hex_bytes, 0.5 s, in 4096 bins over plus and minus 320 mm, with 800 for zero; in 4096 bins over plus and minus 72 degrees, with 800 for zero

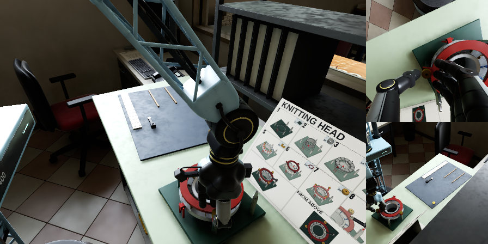R 84 508 346, 0 100 0, -7 0 100, 30, tips 0 -28 176, 30 25 178, 0 26 178, -30 25 178. Base. Camera 632, 0 57 82, 100 0 0

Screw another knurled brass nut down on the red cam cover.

7F27FA80A80A7FF203CDA800800800800800800800800800800800800800800800
